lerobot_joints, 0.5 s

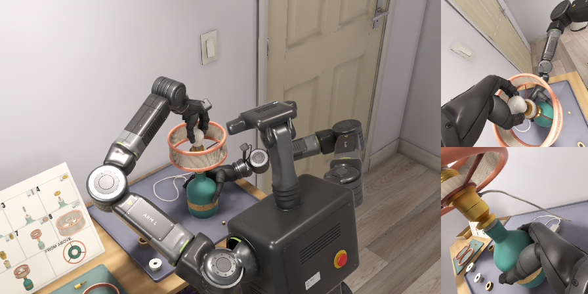R joints 89 58 -95 115 135 -7 17, 487 -38 835, -23 91 -34, 97 24 1, 96, tips 16 -10 123, 20 104 124, 4 98 126, -13 99 122, -28 106 100. L joints 127 20 -75 86 108 -76 6, 489 -45 1060, 0 0 -100, -38 92 0, 38, tips 15 -18 124, 24 -70 125, 7 -72 125, -10 -41 57, -22 -41 52. Torso joints 139. Base. Camera -534 694 1910, 63 -51 -58, -65 -76 -3
{"right_j1.pos": 89.1, "right_j2.pos": 57.6, "right_j3.pos": -94.7, "right_j4.pos": 115.2, "right_j5.pos": 134.7, "right_j6.pos": -6.7, "right_j7.pos": 16.7, "right_grip.pos": 100, "right_thumb_x.pos": 15.8, "right_thumb_y.pos": -9.5, "right_thumb_z.pos": 122.9, "right_index_x.pos": 20.4, "right_index_y.pos": 104.5, "right_index_z.pos": 123.9, "right_middle_x.pos": 3.6, "right_middle_y.pos": 97.8, "right_middle_z.pos": 125.6, "right_ring_x.pos": -13.0, "right_ring_y.pos": 99.2, "right_ring_z.pos": 121.8, "right_little_x.pos": -28.2, "right_little_y.pos": 106.2, "right_little_z.pos": 100.5, "left_j1.pos": 126.8, "left_j2.pos": 20.2, "left_j3.pos": -75.3, "left_j4.pos": 86.3, "left_j5.pos": 108.1, "left_j6.pos": -76.0, "left_j7.pos": 5.6, "left_grip.pos": 40, "left_thumb_x.pos": 15.4, "left_thumb_y.pos": -17.8, "left_thumb_z.pos": 124.2, "left_index_x.pos": 23.8, "left_index_y.pos": -70.0, "left_index_z.pos": 125.4, "left_middle_x.pos": 6.5, "left_middle_y.pos": -71.6, "left_middle_z.pos": 125.4, "left_ring_x.pos": -10.2, "left_ring_y.pos": -40.6, "left_ring_z.pos": 57.5, "left_little_x.pos": -21.7, "left_little_y.pos": -40.9, "left_little_z.pos": 51.9, "t1.pos": 138.8, "forward.pos": 0.0, "left.pos": 0.0, "turn_left.pos": 0.0}

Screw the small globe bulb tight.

{"right_j1.pos": 89.2, "right_j2.pos": 57.3, "right_j3.pos": -94.9, "right_j4.pos": 115.0, "right_j5.pos": 134.6, "right_j6.pos": -6.6, "right_j7.pos": 16.7, "right_grip.pos": 84, "right_thumb_x.pos": 14.5, "right_thumb_y.pos": -6.4, "right_thumb_z.pos": 122.9, "right_index_x.pos": 20.7, "right_index_y.pos": 100.6, "right_index_z.pos": 125.1, "right_middle_x.pos": 3.5, "right_middle_y.pos": 90.9, "right_middle_z.pos": 125.6, "right_ring_x.pos": -12.7, "right_ring_y.pos": 96.1, "right_ring_z.pos": 122.3, "right_little_x.pos": -28.2, "right_little_y.pos": 106.3, "right_little_z.pos": 100.5, "left_j1.pos": 120.2, "left_j2.pos": 10.5, "left_j3.pos": -67.8, "left_j4.pos": 64.8, "left_j5.pos": 123.8, "left_j6.pos": -93.9, "left_j7.pos": -43.6, "left_grip.pos": 25, "left_thumb_x.pos": 15.2, "left_thumb_y.pos": -18.8, "left_thumb_z.pos": 124.2, "left_index_x.pos": 23.8, "left_index_y.pos": -69.9, "left_index_z.pos": 126.4, "left_middle_x.pos": 6.6, "left_middle_y.pos": -70.6, "left_middle_z.pos": 125.4, "left_ring_x.pos": -10.0, "left_ring_y.pos": -40.4, "left_ring_z.pos": 56.7, "left_little_x.pos": -21.5, "left_little_y.pos": -41.6, "left_little_z.pos": 50.6, "t1.pos": 139.3, "forward.pos": 0.1, "left.pos": 0.1, "turn_left.pos": 0.0}
